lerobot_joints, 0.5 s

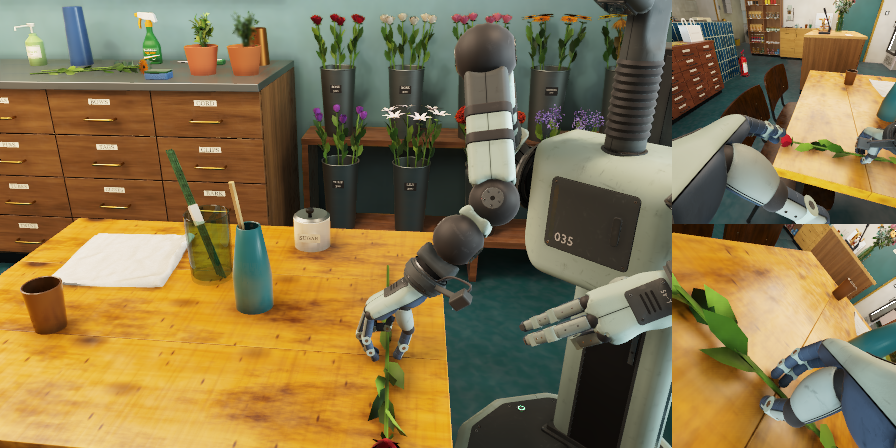R joints 147 -11 35 118 46 -10 64, 471 -107 712, 6 6 -100, 71 -70 0, 20, tips 13 23 104, 20 55 105, 5 55 105, -8 34 55. L joints 150 66 49 120 31 -22 -10, 452 144 884, -15 -73 -67, -98 18 3, 81, tips 13 11 103, 20 -88 105, 6 -89 105, -8 -34 55. Torso joints 459. Camera 986 408 1232, -58 -71 -39, -77 64 -2
{"right_j1.pos": 146.9, "right_j2.pos": -11.4, "right_j3.pos": 34.5, "right_j4.pos": 118.0, "right_j5.pos": 46.1, "right_j6.pos": -9.7, "right_j7.pos": 64.0, "right_grip.pos": 25, "right_thumb_x.pos": 12.6, "right_thumb_y.pos": 22.9, "right_thumb_z.pos": 104.1, "right_index_x.pos": 19.8, "right_index_y.pos": 55.2, "right_index_z.pos": 105.0, "right_middle_x.pos": 5.0, "right_middle_y.pos": 55.5, "right_middle_z.pos": 104.8, "right_ring_x.pos": -8.2, "right_ring_y.pos": 33.8, "right_ring_z.pos": 55.4, "left_j1.pos": 149.6, "left_j2.pos": 66.3, "left_j3.pos": 49.3, "left_j4.pos": 120.5, "left_j5.pos": 31.2, "left_j6.pos": -22.1, "left_j7.pos": -10.0, "left_grip.pos": 100, "left_thumb_x.pos": 12.8, "left_thumb_y.pos": 11.0, "left_thumb_z.pos": 102.9, "left_index_x.pos": 19.8, "left_index_y.pos": -87.6, "left_index_z.pos": 104.8, "left_middle_x.pos": 5.5, "left_middle_y.pos": -89.4, "left_middle_z.pos": 105.4, "left_ring_x.pos": -8.4, "left_ring_y.pos": -33.8, "left_ring_z.pos": 55.3, "t1.pos": 459.3}

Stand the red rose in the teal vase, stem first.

{"right_j1.pos": 147.6, "right_j2.pos": -11.1, "right_j3.pos": 34.7, "right_j4.pos": 118.0, "right_j5.pos": 46.1, "right_j6.pos": -10.3, "right_j7.pos": 63.6, "right_grip.pos": 12, "right_thumb_x.pos": 12.7, "right_thumb_y.pos": 28.0, "right_thumb_z.pos": 104.1, "right_index_x.pos": 19.8, "right_index_y.pos": 49.0, "right_index_z.pos": 105.1, "right_middle_x.pos": 5.0, "right_middle_y.pos": 50.2, "right_middle_z.pos": 105.2, "right_ring_x.pos": -8.2, "right_ring_y.pos": 34.3, "right_ring_z.pos": 55.1, "left_j1.pos": 149.6, "left_j2.pos": 66.4, "left_j3.pos": 49.3, "left_j4.pos": 120.5, "left_j5.pos": 31.2, "left_j6.pos": -22.1, "left_j7.pos": -10.0, "left_grip.pos": 100, "left_thumb_x.pos": 12.8, "left_thumb_y.pos": 10.2, "left_thumb_z.pos": 102.8, "left_index_x.pos": 19.9, "left_index_y.pos": -89.0, "left_index_z.pos": 104.1, "left_middle_x.pos": 5.4, "left_middle_y.pos": -89.2, "left_middle_z.pos": 105.3, "left_ring_x.pos": -8.4, "left_ring_y.pos": -33.9, "left_ring_z.pos": 54.7, "t1.pos": 459.3}
